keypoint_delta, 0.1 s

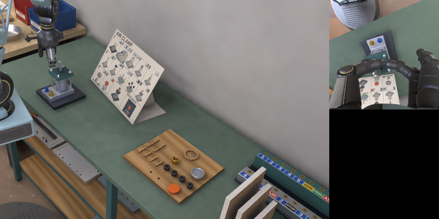R -432 1004 1579, 0 100 -1, -38 1 92, 7, tips 0 -17 158, 30 95 177, 0 13 161, -30 95 176. Camera 1187, 6 61 79, 100 -10 0

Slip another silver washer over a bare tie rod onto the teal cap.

R499523500499500508504499495t500507495i500500500m500488493r500500500
